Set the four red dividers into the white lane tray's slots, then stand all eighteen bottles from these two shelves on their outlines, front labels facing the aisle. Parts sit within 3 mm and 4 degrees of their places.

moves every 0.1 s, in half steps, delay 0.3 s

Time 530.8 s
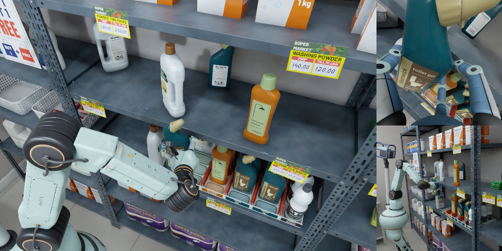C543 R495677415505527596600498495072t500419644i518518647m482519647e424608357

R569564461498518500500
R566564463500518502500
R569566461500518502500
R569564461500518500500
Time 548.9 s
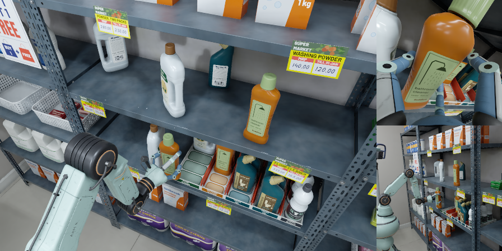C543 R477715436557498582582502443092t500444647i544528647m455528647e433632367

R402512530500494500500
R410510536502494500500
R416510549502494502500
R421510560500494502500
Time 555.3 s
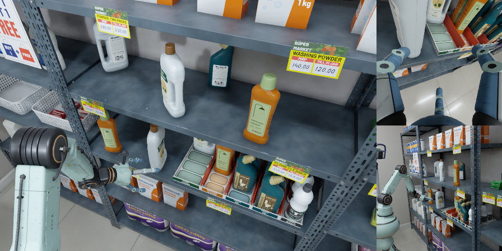C543 R453733427574552542543511411133t500429647i566539647m434539647e405622366

R570500445496524518500
R555500458496520514500
R537500472497514510500
R518500486
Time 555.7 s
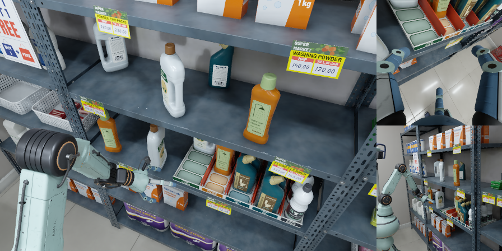C543 R470734414572565525523512403133t500429647i566539647m434539647e414618358

R504500496
R500500500500502500500
hold
hold
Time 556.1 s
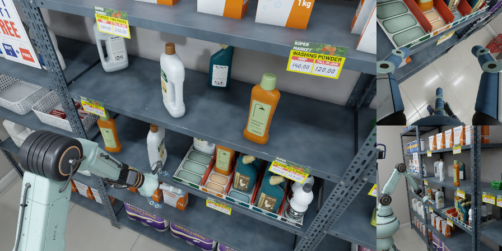C543 R477734408569569518514512402133t500429647i566539647m434539647e418616355

Rt500495501i495497500m506496500
Rt500494501i484490503m518489503
Rt500493501i479488504m521488504
Rt500493499i479488502m520488502
Ri479488500m520488500
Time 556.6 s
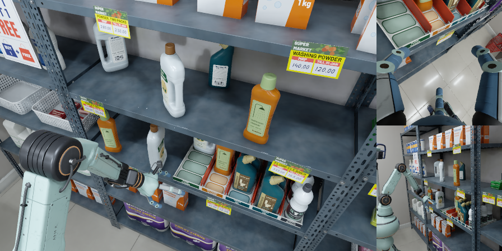C543 R477734408570570518513512402132t500428647i565538647m435538647e418616355

Ri480488498m520488498
Ri482489498m518490498
Ri484490497m516491497
Rt500499500i488493498m511494498
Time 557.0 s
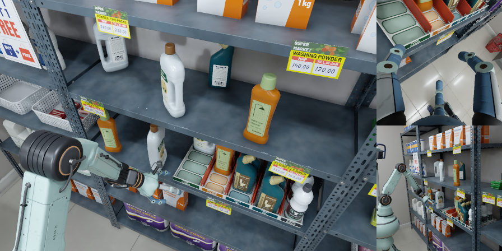C543 R477734408570570518513512402102t500419647i542524650m459524650e418616355

Rt500498500
Rt500497500
hold
R502500504
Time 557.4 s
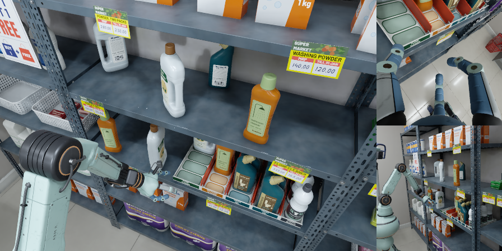C543 R477734408570570518513512402072t500418646i522512647m479512647e418616355

R514504518
R531510534t500501500
R545514549
R552514558
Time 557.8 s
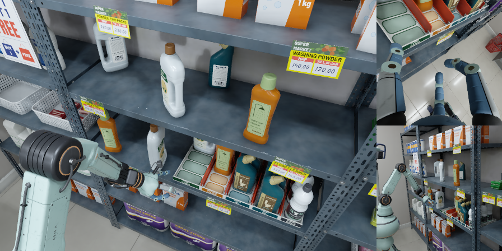C543 R477734408570569518513512402069t500414646i518510647m482511647e418616355

R554516562
R555516564
R555516564
R555516564
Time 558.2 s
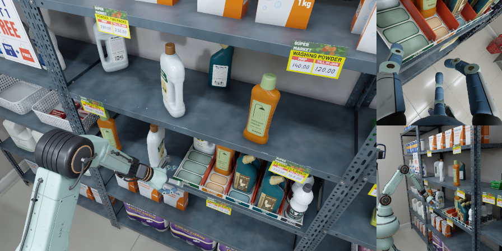C543 R486736418570570517513512402068t500416646i518510647m482511647e423622361

R556516562
R555514564500498498500
R555514564
R554516562
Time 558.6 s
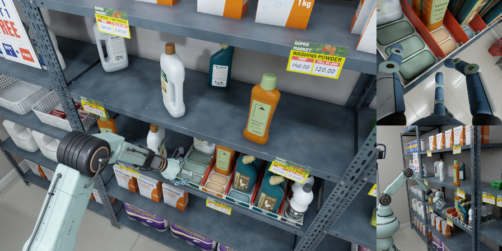C543 R499740432570570517513512401068t500416646i518510647m482511647e430632369

R550516558
R543516551
R534514540
R525514529
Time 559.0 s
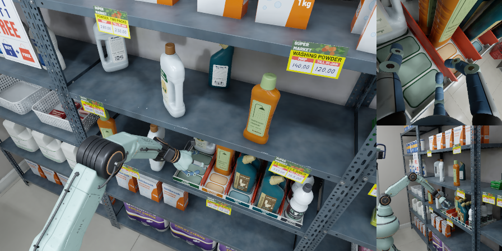C543 R511743446570569517513511401068t500416646i518510647m482511647e436645377

R518512522
R514510520
R509506511
hold
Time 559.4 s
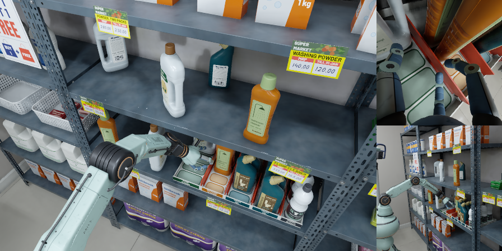C543 R519746455570569517513511402068t500416646i518510647m482511647e440656381

hold
hold
hold
R500500502
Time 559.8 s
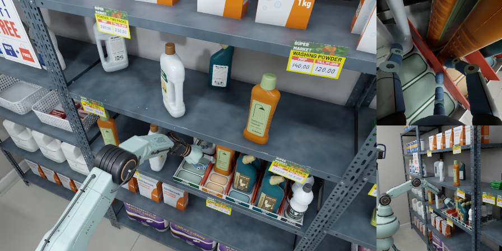C543 R521748458570569518513511402068t500416646i518510647m482511647e441660382

hold
hold
hold
R500500504
R499500508
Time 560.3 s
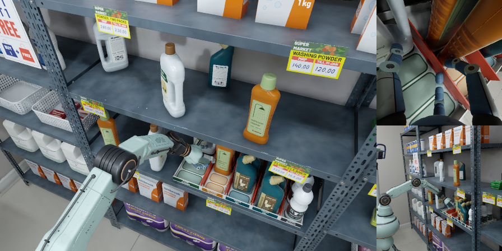C543 R521748458570569518513512402068t500416646i518510647m482511647e441660382

R497500510t500496498
R499502510t500490495
R499502510t500483491
R499502510t500481489
Rt500482489
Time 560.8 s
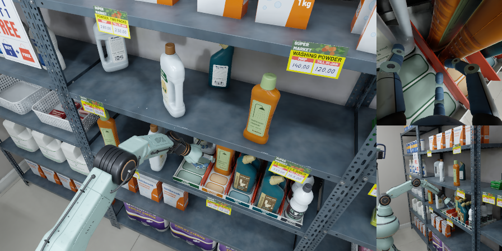C543 R521748459570569518513512402067t500418648i518510647m482511647e441660383

Rt500487492
Rt500499500
Rt500512508
R501500492t500517510
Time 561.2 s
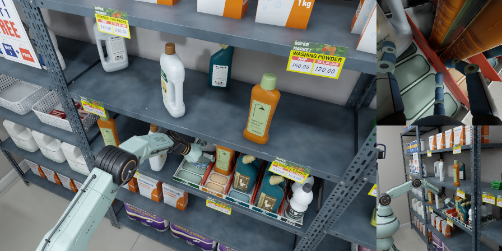C543 R521748460570569518513512402077t500403639i518510647m482511647e441662383

R503500488t500514507
R503500490t500507503
R500500496
hold
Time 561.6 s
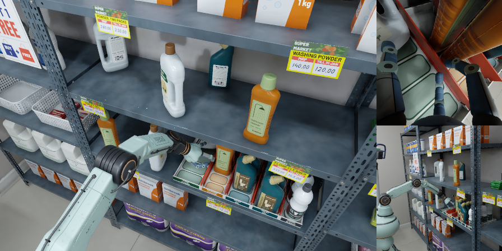C543 R521748460570569518513512402076t500405641i518510647m482511647e441661383

hold
hold
R489492487
R477484471
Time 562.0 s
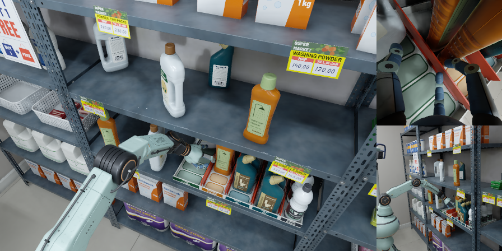C543 R521748458570569518513512402069t500415646i518510647m482511647e441660382

R464478458
R456478447
R448478438
R441480431
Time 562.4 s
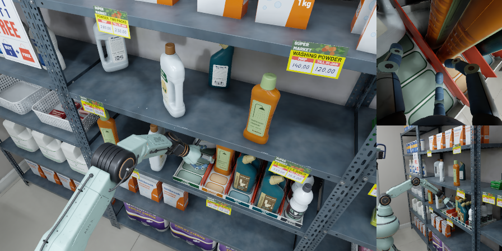C543 R519746456570569518514512402069t500415646i518510647m482511647e440655381

R440482427498500500500
R441482431498496500500
R452482442496490496500
R463482456493484491500
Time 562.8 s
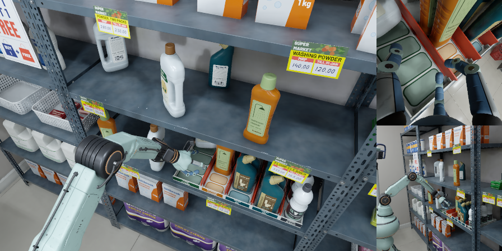C543 R507742442570569519514512402069t500415646i518510647m482511647e434640374

R473484469491476487500
R480486480490472485500
R484486484490472483500
R484484484492470483500
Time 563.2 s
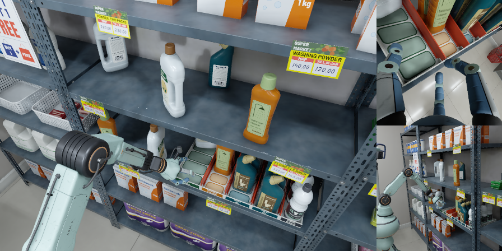C543 R496738430571567523522509403069t500415646i518510647m482511647e428629367

R484484484492470481500
R484486482492470481500
R484486484492470481500
R484484484494472481500
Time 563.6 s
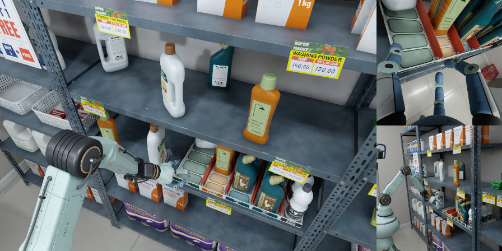C543 R492734426573559534544498410069t500415646i518510647m482511647e426624362

R484484484494472479500
R484484484494472477500
R484484482494472477500
R484486482496472479500
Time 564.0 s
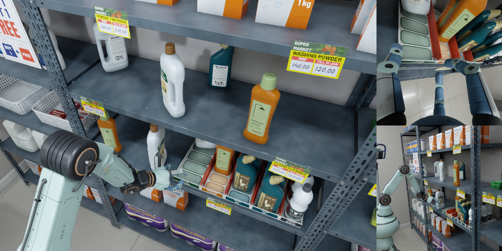C543 R487731423572551547562485423069t500415646i518510647m482511647e425621359

R486486484496474479500
R485486486496476479500
R489488489498482484500
R493492493501488490500
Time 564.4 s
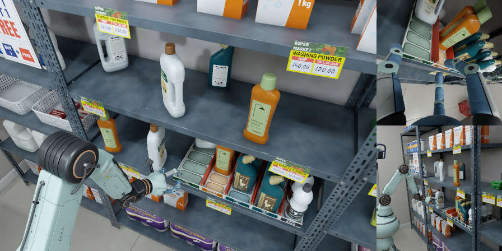C543 R484727419568542561573471438069t500415646i518510647m482511647e427620356

R496498498500494496500
hold
R500500500
hold
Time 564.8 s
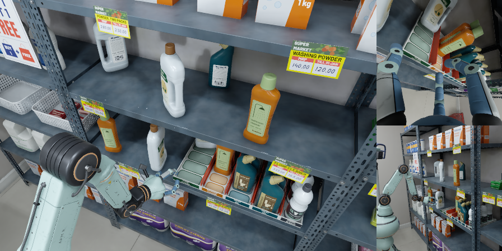C543 R481724417563535569577461449069t500415646i518510647m482511647e428619354

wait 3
R503500506496496496500t500517502i537521500m464521500
R509498513491492489500t500515501i543525500m458524500
R510498519486488482500
R512498523484484478500i518511497
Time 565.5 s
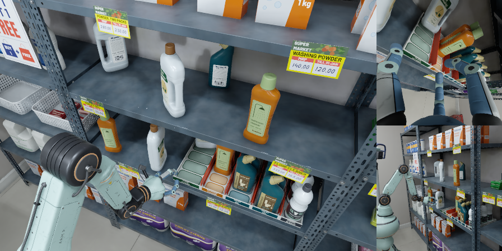C543 R481724417563535570577461450069t500415646i518510647m482511647e428619354

R511498527483482476500
R511498525481482476500
R511498525481482476500
R512498523483484474500
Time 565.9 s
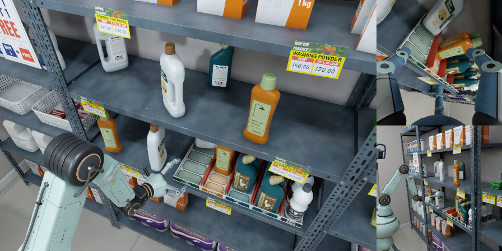C543 R482724420561534572576450459118t500430647i557533648m443533648e430620355

R512496523483484474500
R511496525483482474500
R510498523483482474500
R510498523483484474500
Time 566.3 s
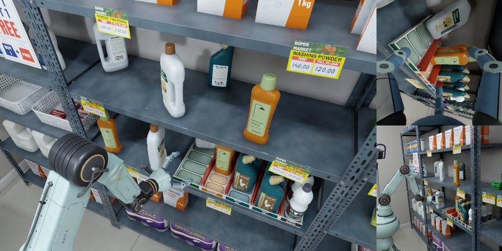C543 R485723427557533575567429480123t500430647i561535646m440535647e432622356

R510498523483484474500
R510496523485482474500
R510496521485482474500
R512498523485484472500
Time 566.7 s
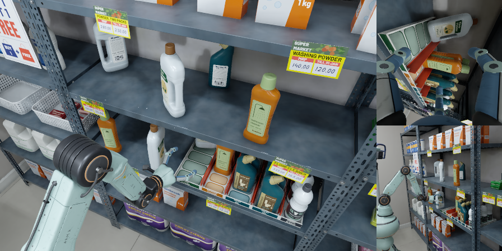C543 R487723432554532578552415498123t500430647i561535646m440535647e434623357

R512498523485484472500
R510496523485484472500
R510496523485484472500
R510498523485484472500
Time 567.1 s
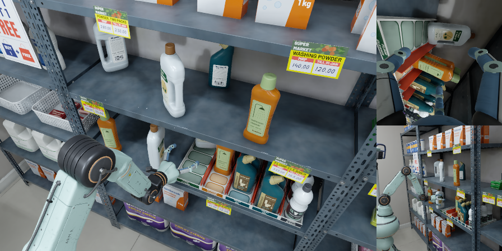C543 R490722437550530581533407515123t500430647i561535646m440535647e436625358

R510498523487484472500
R510498523487484472500
R512496523487484472500
R512496523487484470500
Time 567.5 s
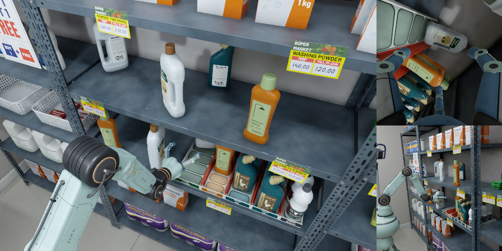C543 R492721443546530583509405529123t500430647i561535646m440535647e437627359

R510498521487484470500
R510498523487484470500
R511496525489484471500
R512496523489484471500
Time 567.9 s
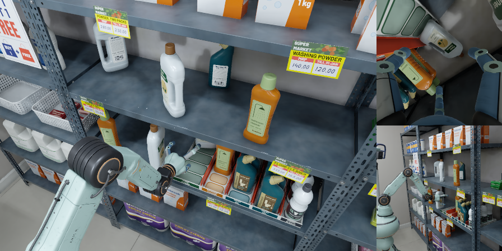C543 R494721448542529586484409538123t500430647i561535646m440535647e439629360

R510498523489484471500
R510496523489484471500
R512496523489484471500
R512498523489484471500
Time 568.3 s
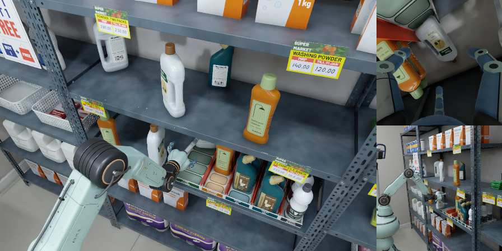C543 R496720453538527588459419543123t500430647i561535646m440535647e442631361

R512498523489484469500
R511496525491486469500
R509498525491486469500
R509498525491484469500
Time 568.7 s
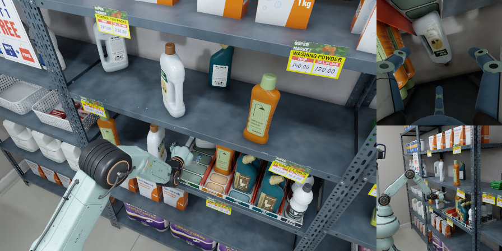C543 R499719459533527590437435542123t500430647i561535646m440535647e444634362

R512498523493484469500
R512498523493486469500
R511498525493486469500
R509498525491486469500
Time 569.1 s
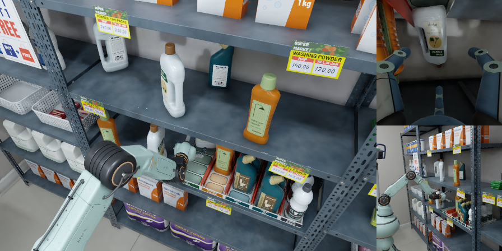C543 R501719464529526592419456538123t500430647i561535646m440535647e446637364

R511500525491486469500
R511498527491486469500
R513500532489486473500
R512500538486486476500
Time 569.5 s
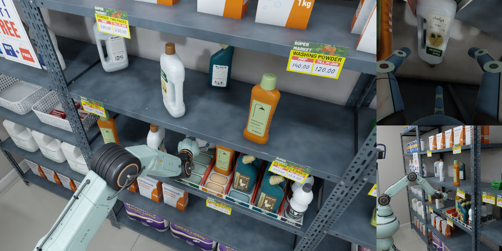C543 R503718470524525594407479530123t500430647i561535646m440535647e448641366

R510504537488490485500
R508506533489494493500
R506504521
hold
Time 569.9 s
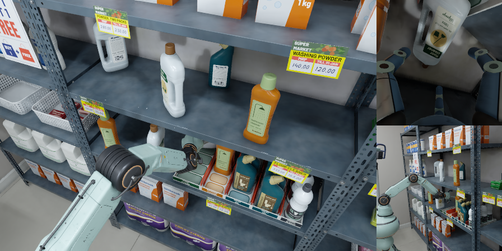C543 R506718477520528594402502520123t500430647i561535646m440535647e450646368

R500498500500500500500
hold
R500500500
hold
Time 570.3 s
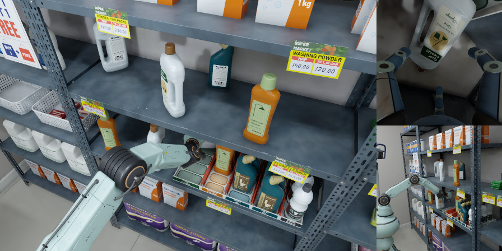C543 R508719482518533593402506517123t500430647i561535646m440535647e451649370

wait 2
R504506519
R508514537
R509520549500502498500
R510518553
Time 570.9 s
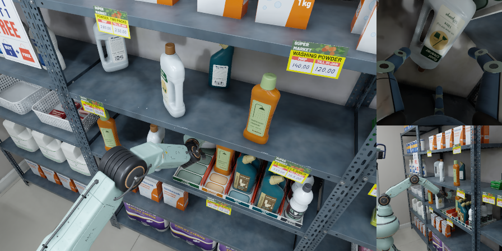C543 R508719481518533593402506517123t500430647i561535646m440535647e451649370

R511518549
R509516543
R508514539
R508512535
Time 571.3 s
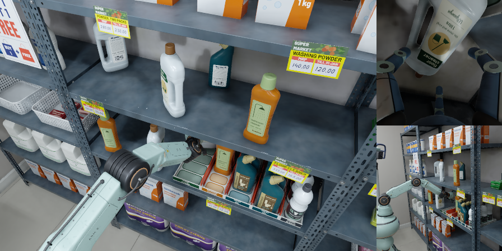C543 R510723492519532593402507518123t500430647i561535646m440535647e452658375

R507512531
R507512531
R507510529
R505508525
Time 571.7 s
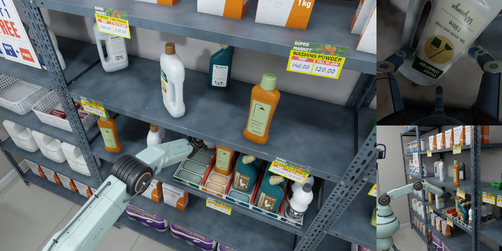C543 R512726500519532593402507518123t500430647i561535646m440535647e452670379

R504504515
hold
R502500500t500498499
hold
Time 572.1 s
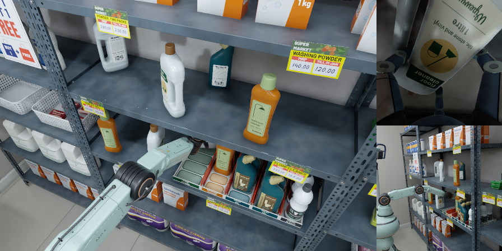C543 R513728507520532593402507518123t500431647i561535646m440535647e453681382

Rt500500499i491495500m508495500
Rt500513500i488493500m512493500
Rt500516501i488493500
Ri486491500m507496500
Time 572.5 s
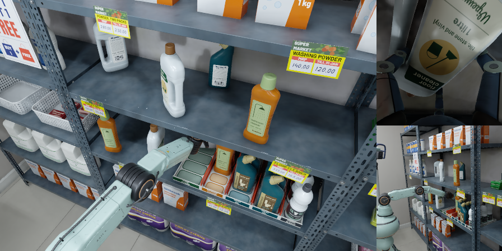C543 R513728507520532593402507518123t500431647i561535646m440535647e453682382

R500500500498500500500i483486500m510493500
Ri484485500m513490499
Ri488486500m515487499
Ri492488500m515486499
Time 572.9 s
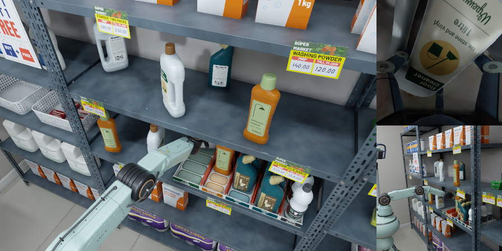C543 R514728507520532593402507519107t500437647i552533646m449531646e453682382

Rt500513501i494489500m513485499
R500500500i495490500m511484499
hold
hold
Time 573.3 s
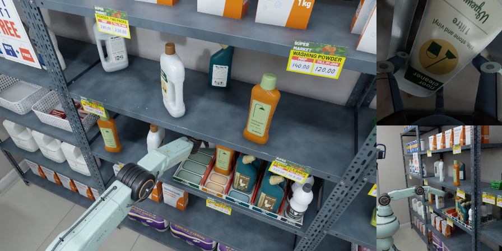C543 R514728507520533592402507519101t500434647i548530647m455528646e453682382

Rt500520499m496500500
Rt500521499m494500500
Rm492499499
Ri494487500m492495499
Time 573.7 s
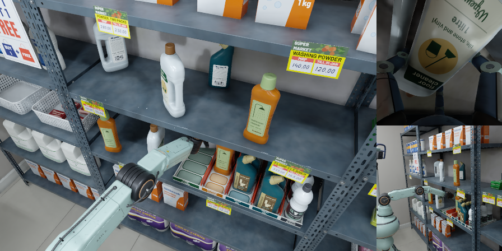C543 R514728507520533592402507518101t500434647i548529647m455527647e453682382

Rt500516500m494490499
Rm497487499
hold
hold
